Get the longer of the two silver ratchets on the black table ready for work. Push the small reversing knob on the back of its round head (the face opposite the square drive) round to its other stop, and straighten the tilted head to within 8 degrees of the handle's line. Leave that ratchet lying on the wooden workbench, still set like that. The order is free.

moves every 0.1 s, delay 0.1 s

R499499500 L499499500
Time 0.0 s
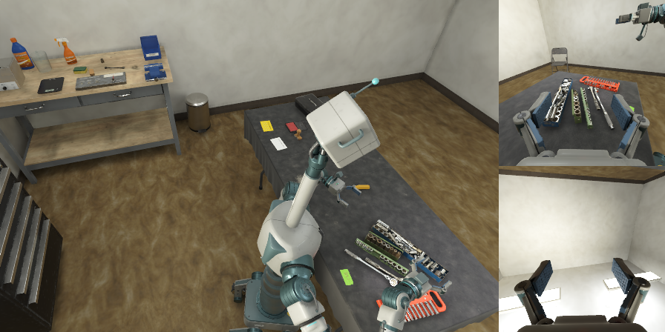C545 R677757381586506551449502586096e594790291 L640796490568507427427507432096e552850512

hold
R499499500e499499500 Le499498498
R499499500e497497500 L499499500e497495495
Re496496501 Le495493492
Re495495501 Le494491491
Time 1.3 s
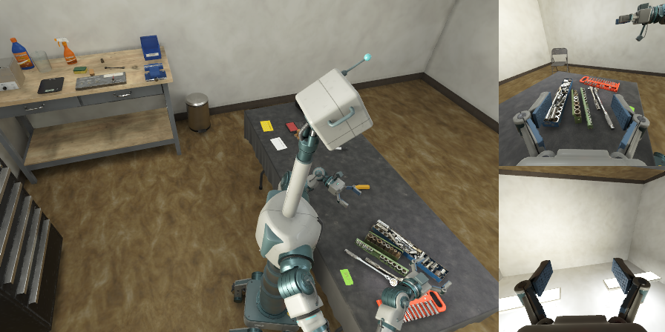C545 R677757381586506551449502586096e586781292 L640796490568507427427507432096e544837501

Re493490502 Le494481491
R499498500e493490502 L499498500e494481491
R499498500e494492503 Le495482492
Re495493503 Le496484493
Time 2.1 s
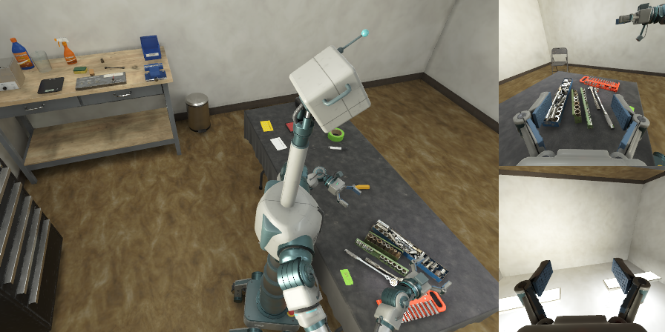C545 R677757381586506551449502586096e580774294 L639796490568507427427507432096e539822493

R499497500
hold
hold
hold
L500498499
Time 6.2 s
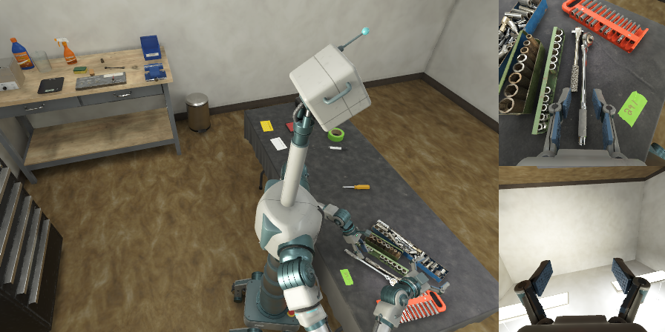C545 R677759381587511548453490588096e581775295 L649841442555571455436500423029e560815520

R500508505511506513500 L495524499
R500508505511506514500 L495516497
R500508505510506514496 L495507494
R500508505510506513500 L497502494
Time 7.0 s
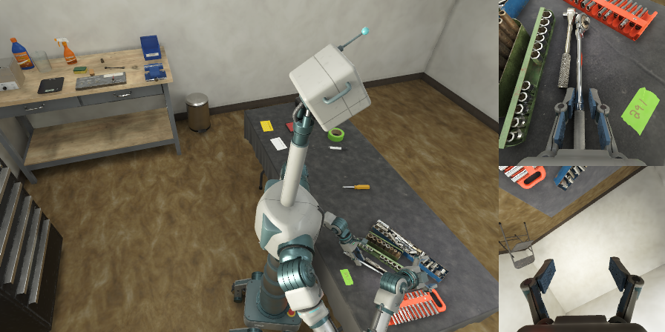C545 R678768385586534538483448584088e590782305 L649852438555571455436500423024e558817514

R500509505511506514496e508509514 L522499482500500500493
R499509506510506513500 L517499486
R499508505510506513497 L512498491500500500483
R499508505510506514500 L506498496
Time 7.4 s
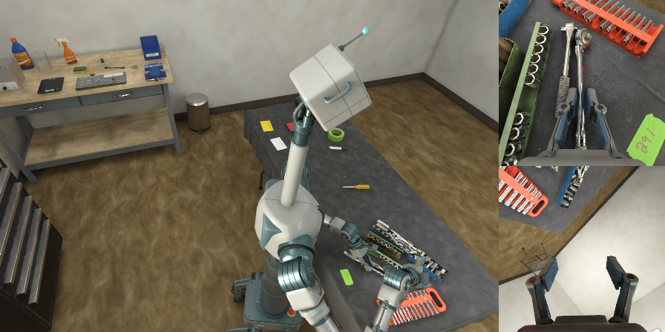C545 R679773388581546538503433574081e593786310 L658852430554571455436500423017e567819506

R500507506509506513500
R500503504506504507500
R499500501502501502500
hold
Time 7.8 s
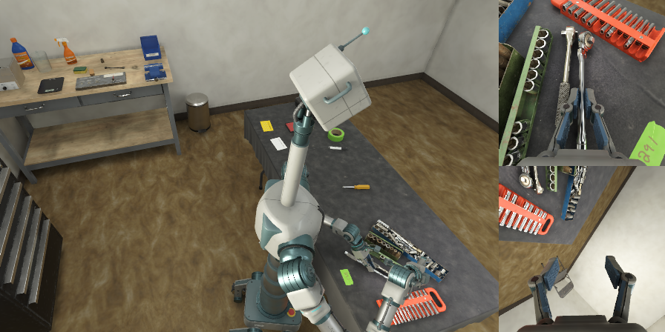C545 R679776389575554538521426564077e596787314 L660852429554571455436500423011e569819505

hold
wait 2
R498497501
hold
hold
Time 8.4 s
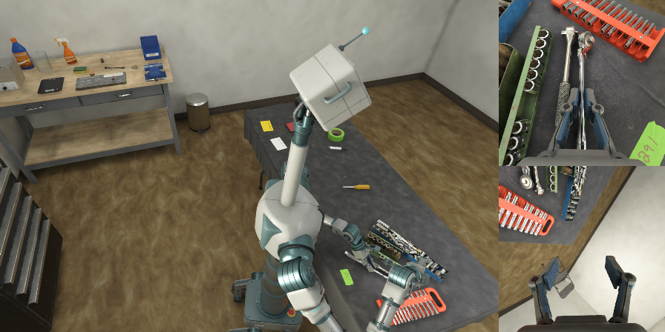C545 R679776389575555538521426564077e596787314 L660852429554571455436500423011e569819505

hold
R499502503505503506496 L500491500
R499507505509506512493 L500481500501502499500
R500508506510506513500 L503466499505505498500
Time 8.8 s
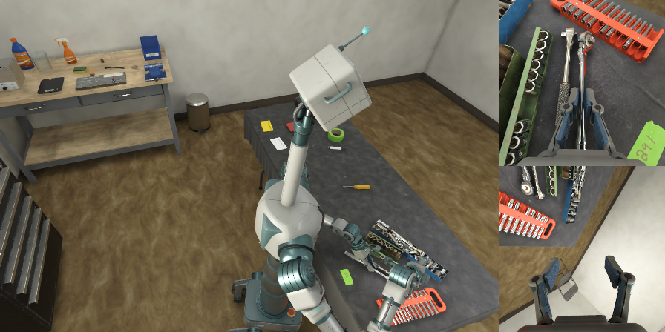C545 R679777390572557539528425560071e597788315 L660850429554571455436501424011e569819505

R500508506510506513496 L505455498509509497500
R499509505510507514500 L508453498512512495500
R499508506511506514497 L511457498514515494500
R500509507511506513500 L511462497514516494500
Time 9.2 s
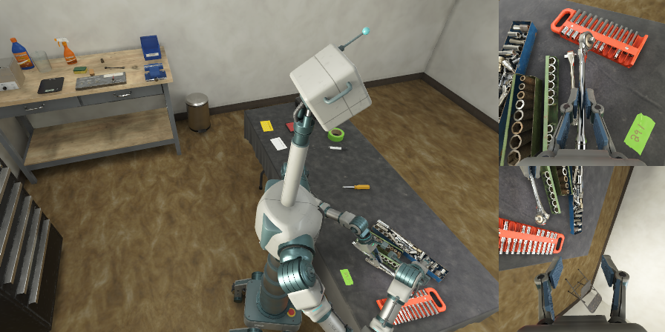C545 R679782393563565542549425544064e599790320 L663832428551575459425515435011e581816507

R500509507510506513496e504508514 L511466497515516494500
R499508506510506514500 L511470497515515494500
R499508507511506514497 L511472497515515495500
R499508507510507513500 L511474497515516495500
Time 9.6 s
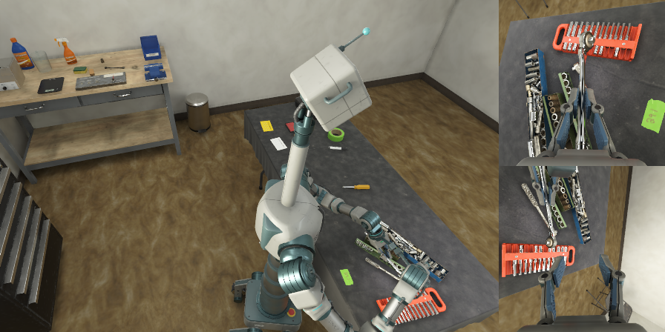C545 R679786395553570548568431526057e600792325 L669819427548580465415534461011e599808507

R500509507510507513497 L511476497514516494500
R500508507511506513500 L510478498514515494500
R499509507510506513500 L510478498514515494500
R499509508510506514500 L511479497514515494500
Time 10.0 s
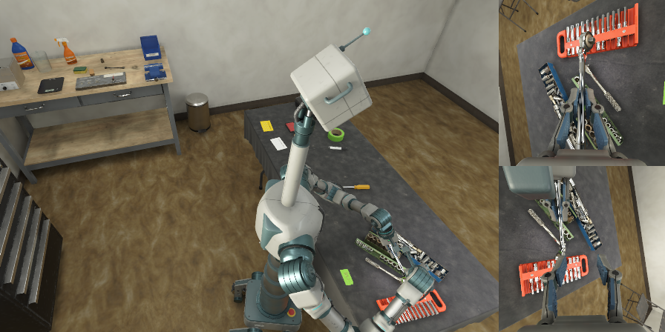C545 R680791399543572555583444509052e601795330 L674810426547584473412547492011e612798505

R500509508511506514500 L511480497515515494500
R501509508511506513500 L510481497515515494500
R501509509510506513500 L510481497514515495500e522470498
R500509510510506513500 L511482498514515495500e521469498
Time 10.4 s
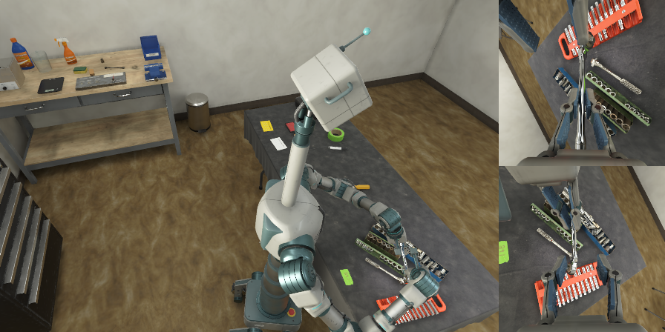C545 R681796402533570563593463493052e601798335 L679802424549585482418552524011e622788502

R501510511510506513500 L511483499514515494500
R501510511509505511500 L507486498512512495500
R501507509506504508500 L505489499508508497500
R500503505503503504500 L502494499504504498500
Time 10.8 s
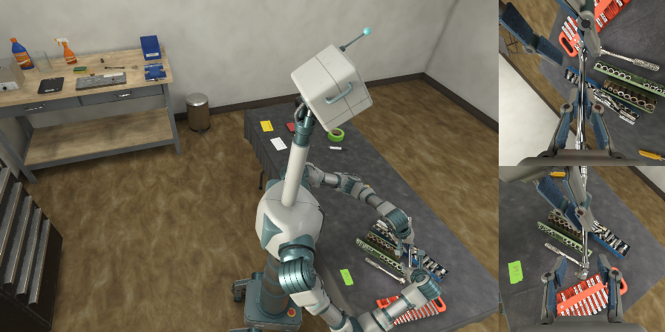C545 R682801407525566571597484481052e601800341 L684796424552585489430549552011e631776501

R499500502501501501500
hold
R499498500
L498497501500500500500
hold
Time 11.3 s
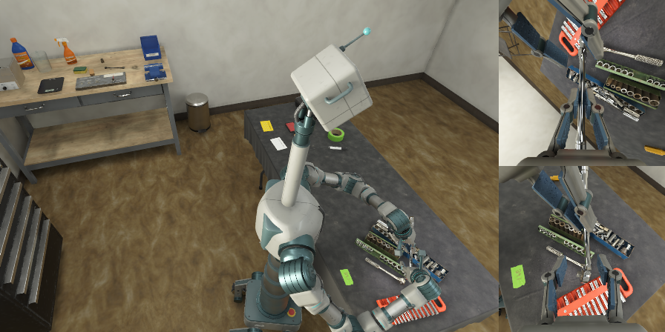C545 R682801408525565572597486480052e601801341 L685796423552585490431549553011e631775501

R500505499
R502517498500501501500
R504527500
R505532503500501501500
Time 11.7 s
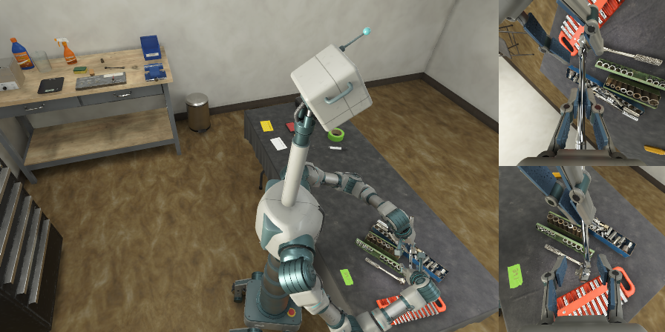C545 R683807407525565571597487479052e600801342 L685796424552585490431549553011e631775501

R505527505e497505511
R503515506
R500506504
hold
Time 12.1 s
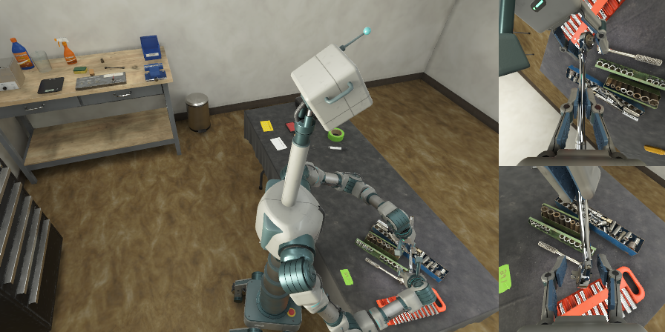C545 R685817409524566572597487479052e598804345 L685796424552585490431549553011e631775501

hold
R499497500500500500460
R499498500500500500460
R499498500500500500460
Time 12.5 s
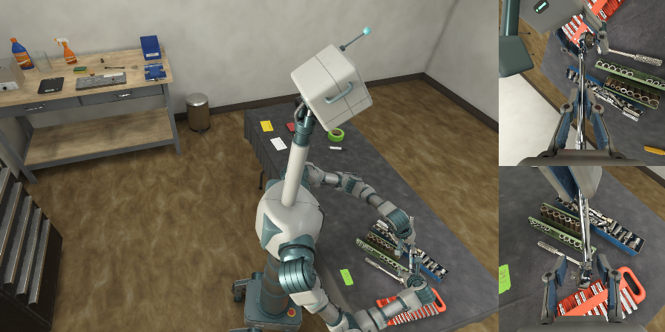C545 R685817409524566571597487478046e598804345 L685796424552585490431549553011e631775501

R499498500500500500461
hold
L499498500500501500500
hold
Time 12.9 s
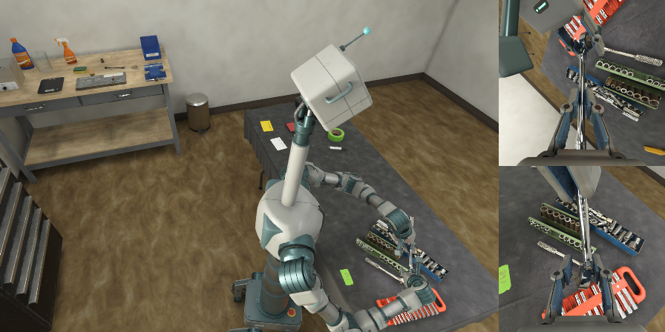C545 R685817409524566571597488478032e598804345 L685796424552584490431549552011e631775501

hold
R499498501500499499500
R499498500499495495500
R500499499497492490500
R500499499496490489500
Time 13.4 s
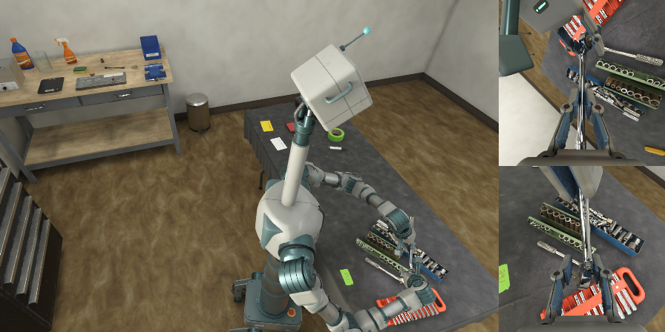C545 R686817409524565572597483482032e599803345 L685796424552584489431550553011e631775501

R500499499496490489500
R500498499496490489500
R501498499496490489500
R501498499496490488500
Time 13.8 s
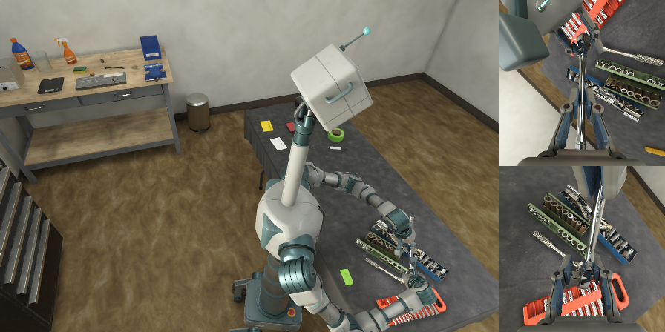C545 R686818409524565572595469496032e599803343 L685796424552584489431550553011e631775501

R500499499496490489500 L498498500501500501500
R500498500498494493500
hold
R499498500
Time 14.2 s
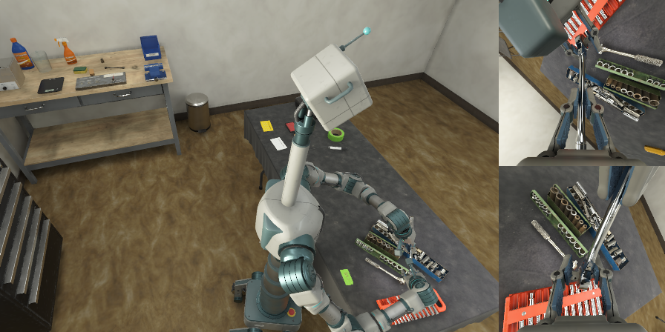C545 R687818409524565572589456510032e600801342 L685796423552585489431549553011e631775501

hold
R498498499499500499517
hold
R499498500
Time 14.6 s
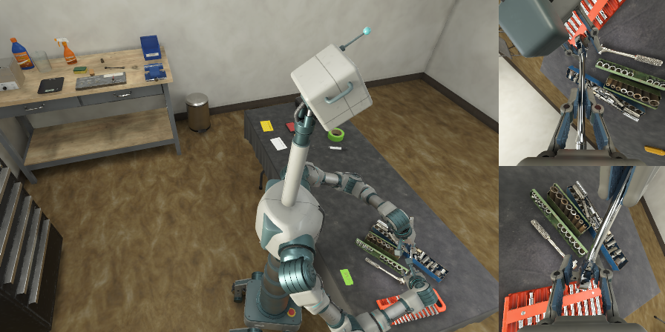C545 R687818408525566571589456510036e600802342 L685796423552585489431549553011e631775501

hold
R498497499
R496492494501501501500
R494487488501502503500
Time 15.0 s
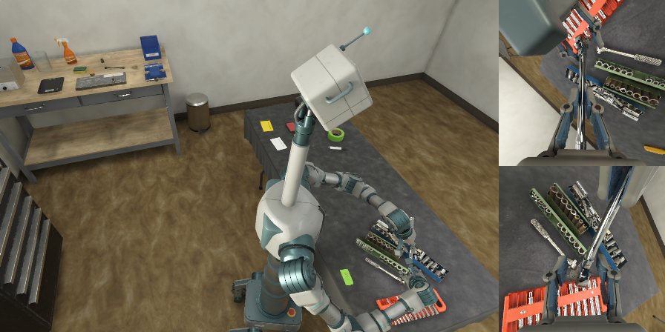C545 R687817407525565571589456509049e600801341 L685796424551585490431548553011e631775500

R492482482501503503500
R491480480501503504500 L498497500500501499500
R492487488499501507500 L496499502499505495500
R494495497498500509500 L494501504499510492500
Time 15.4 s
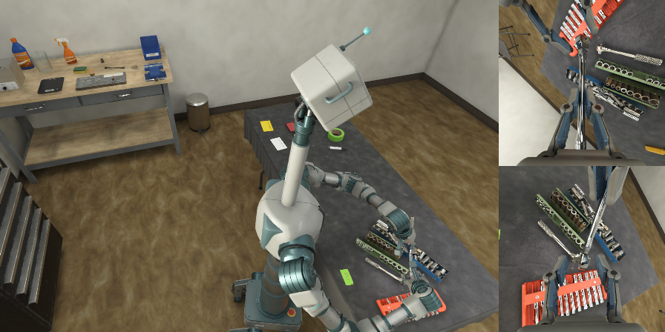C545 R684810400523567571593463506049e599800336 L684796423554583488434551555011e630776502

R495500501497500510500 L493503506499514491500
R495501502497499511500 L493502506498515490500
R494501502497499513500 L492503506498515489500
R493500502498500513496 L491503505498515489500
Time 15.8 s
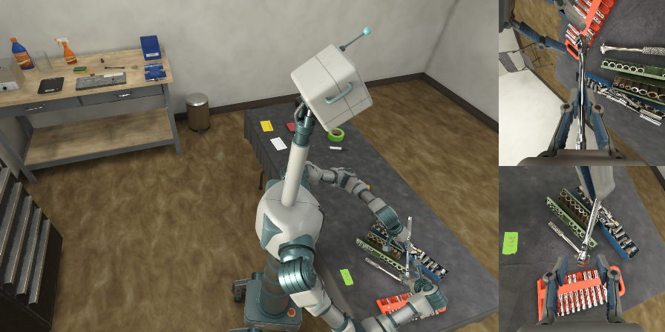C545 R682811400512572568597477507049e602797337 L682798425561576475453559565011e626777511

R493501501499500512500 L491503504498515489500
R493502501500500512496 L492503505499516489500
R493503500500500513500 L492503505499516489500
R493503500501500513500 L491503505498515489500
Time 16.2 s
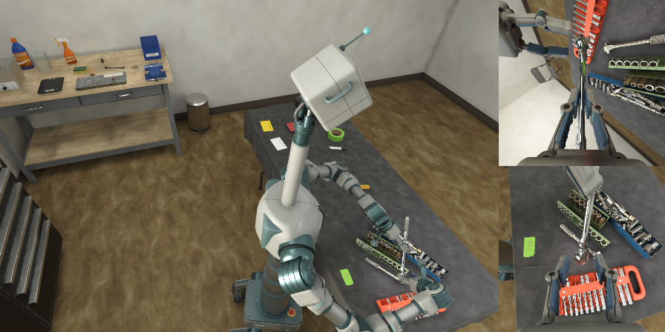C545 R679813401498574568600497507044e606795339 L678801427564564458480566572011e619779523

R492503501502500512500 L491503504498515489500
R491504500503501512500 L491503504499515490500
R491505500504500512500 L491503504499515490500
R492506500504500511500 L491503504498515489500
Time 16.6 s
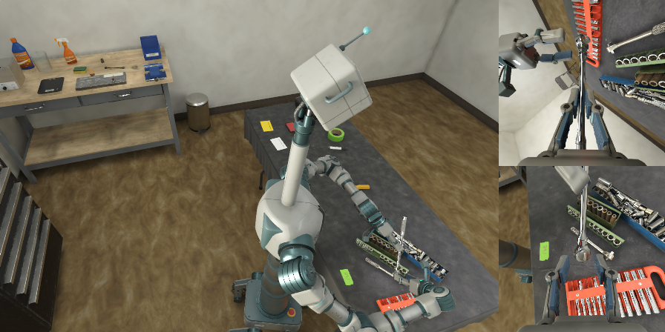C545 R676815401484569570599516507044e608793342 L675803429562553442508569572011e611778533

R493504500504500509500 L493502504498513491500
R493503500503500507500 L494501503499510493500
R495501499502500504500
R498499499 L498498499500501499500
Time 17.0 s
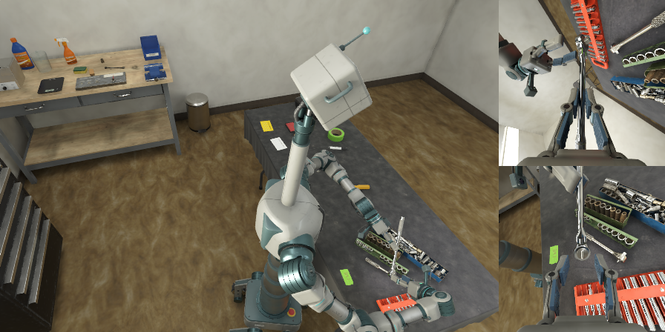C545 R674817401475563574596528508044e609793344 L672805431557545431529568567011e606775540

hold
hold
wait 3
R498499498 L498498498
hold
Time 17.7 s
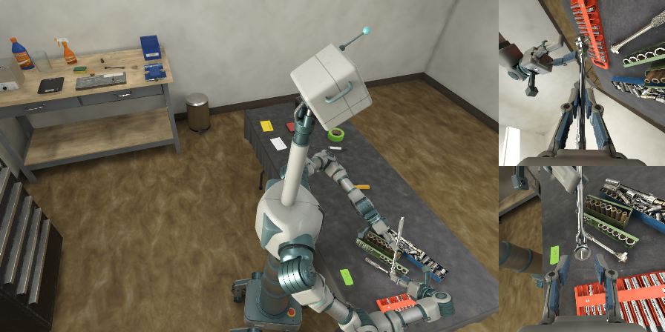C545 R674817401475562574596528509044e609793344 L672805431557545431529568567011e606775540

hold
hold
R498501503497499500469
R497504507494498500500
R496505508495499499500
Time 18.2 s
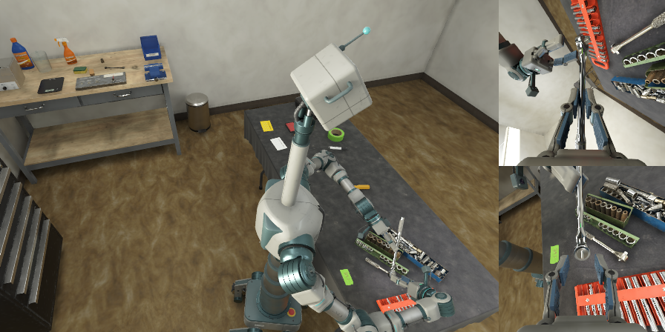C545 R674818401474564573595529509043e609793344 L672805430557545431529568567011e606775540

R496505507
R497503505500500500500
R497501502
L499497499
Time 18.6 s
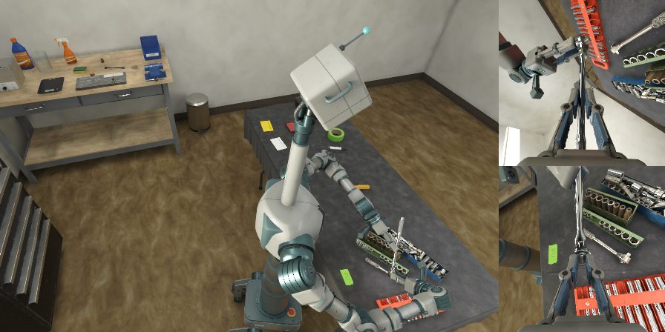C545 R673821405474567570596528508013e609794346 L672805431557545431529568567011e606775540

hold
R499498499500500500487
hold
hold
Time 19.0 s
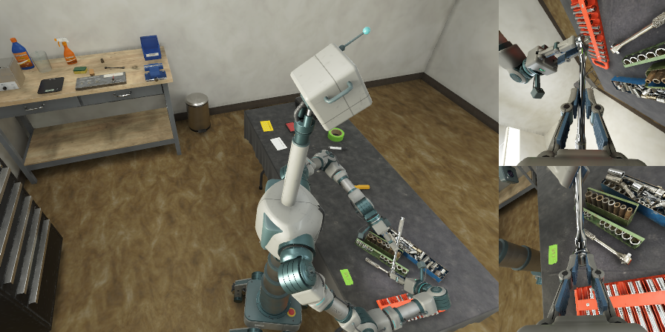C545 R672821405474567570595529508011e609794346 L672805430557545431529568567011e606775540

hold
hold
hold
R498499500499502502500
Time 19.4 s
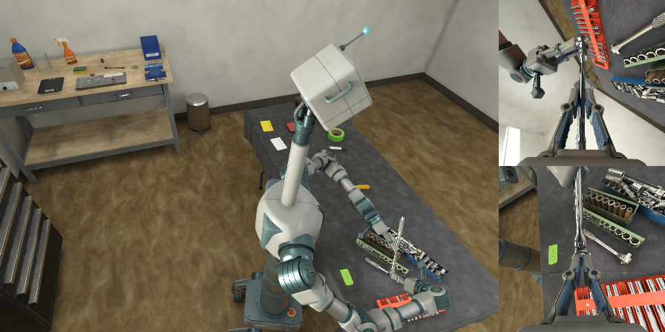C545 R673821405474567569595529508004e609794346 L672805430557545431529568567011e606775540

R498499500495513514500
R499498499490526526500
R499498499488531532500
R499498499488532533500
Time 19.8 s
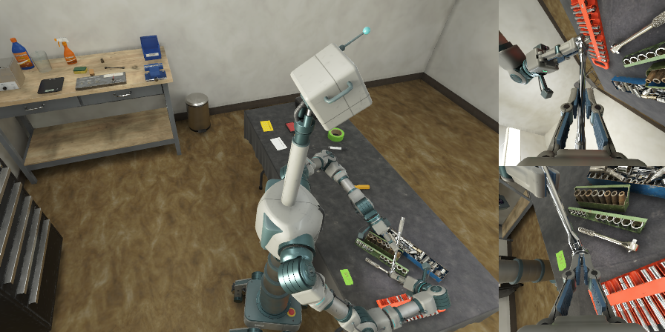C545 R672821405474568569583553480004e609794347 L672805430556545431529568567011e606775540

R499498499488533533500
R499498499489531530500
R499498499494519518500
R499498499498507506500
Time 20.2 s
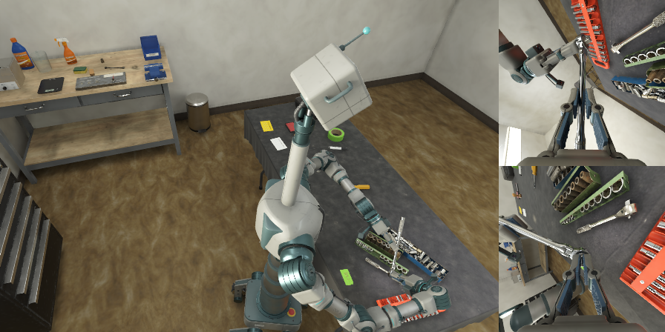C545 R672821405473567569534574442004e609795348 L673805430557544430529568567011e606775540

hold
hold
R500498499500502500510
R500498499500502500507
hold
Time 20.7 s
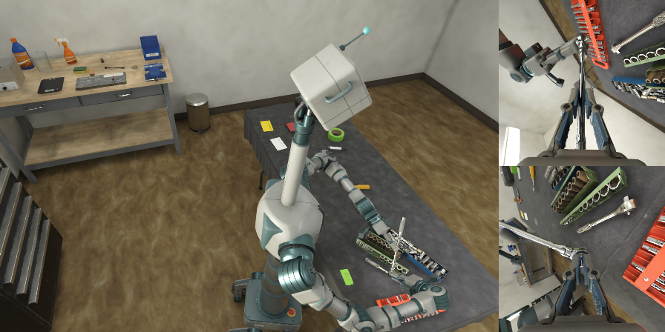C545 R672821405473567570532574441004e609795348 L673805431556544430529568567011e606775540

hold
R499498498499500500507
R499496496
R500493493500500500526
